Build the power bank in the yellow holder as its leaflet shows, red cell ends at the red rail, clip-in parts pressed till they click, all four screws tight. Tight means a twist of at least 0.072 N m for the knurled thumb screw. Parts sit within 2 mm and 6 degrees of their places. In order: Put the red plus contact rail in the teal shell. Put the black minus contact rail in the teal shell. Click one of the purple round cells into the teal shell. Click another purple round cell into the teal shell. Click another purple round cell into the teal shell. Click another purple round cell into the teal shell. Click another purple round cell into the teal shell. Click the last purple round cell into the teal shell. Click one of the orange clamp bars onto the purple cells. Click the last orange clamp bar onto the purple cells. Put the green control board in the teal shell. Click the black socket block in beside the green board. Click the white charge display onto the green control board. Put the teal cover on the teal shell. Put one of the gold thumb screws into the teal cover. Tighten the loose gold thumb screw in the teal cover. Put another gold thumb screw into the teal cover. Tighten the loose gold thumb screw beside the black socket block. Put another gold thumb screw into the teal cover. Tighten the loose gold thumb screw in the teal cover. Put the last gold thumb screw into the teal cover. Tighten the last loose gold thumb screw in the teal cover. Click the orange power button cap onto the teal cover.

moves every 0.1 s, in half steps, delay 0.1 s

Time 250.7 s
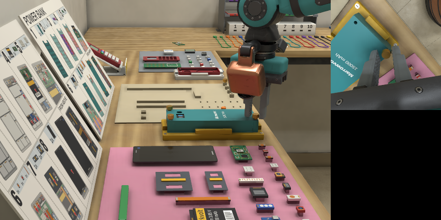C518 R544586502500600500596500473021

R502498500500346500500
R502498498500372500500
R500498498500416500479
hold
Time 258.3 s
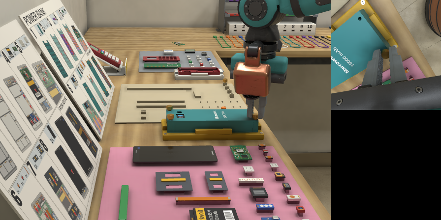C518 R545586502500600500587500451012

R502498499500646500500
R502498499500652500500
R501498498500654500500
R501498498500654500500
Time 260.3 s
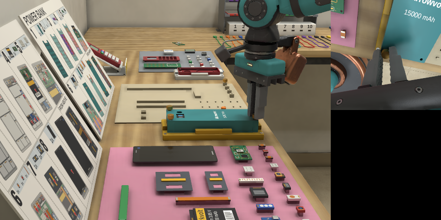C518 R545586502500600500461500592012

hold
hold
hold
R501496498499500502512
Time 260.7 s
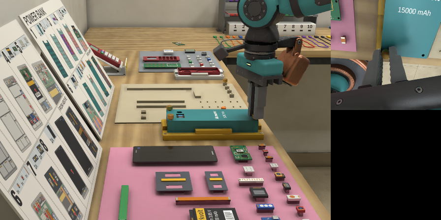C518 R545586502500600500464500593012

hold
hold
R501498498500500500500
hold
hold
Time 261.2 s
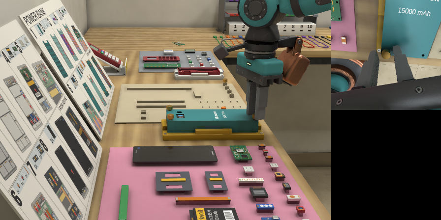C518 R544586502500600500464500593024

hold
hold
R502484501
R503468503500498500500
R501440513500490500500
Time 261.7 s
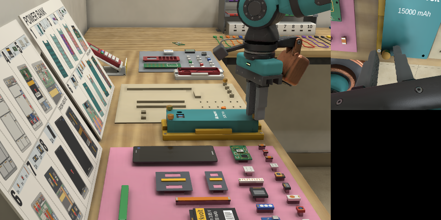C518 R544585502500600500464500593024

R501420530500478500500
R499416562500458500500
R497428592500436500500
R496454621500418500500
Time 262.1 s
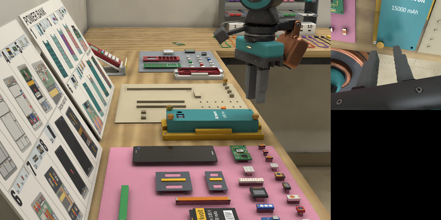C518 R544574508500600500452500588024

R496478638502404501500
R496496649502398501500
R497504653501394501500
R496508656501394502500
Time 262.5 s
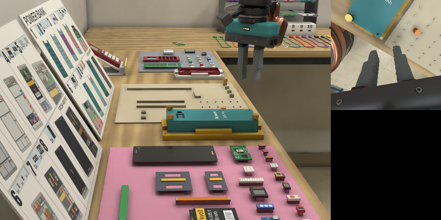C518 R543571531500600500413500549024

R497510658503392501500
R497510658503392501500
R497510657502392500500
R497510657502392500500
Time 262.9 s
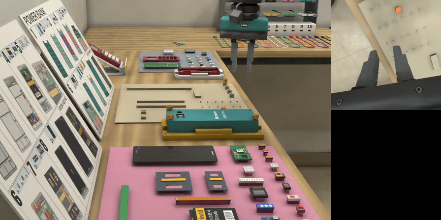C518 R542572552500600500400500501024

R497510656502392500500
R495510656502392500500
R496512654502394501500
R496520649502398501500
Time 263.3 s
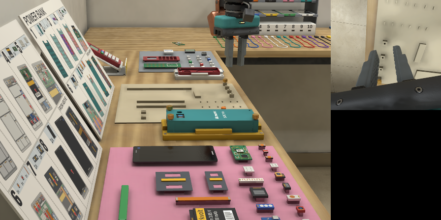C518 R541574577500600500415500447024

R496532641502404501500
R497546619501416501500
R500556595500432500500
R500552567500452500500
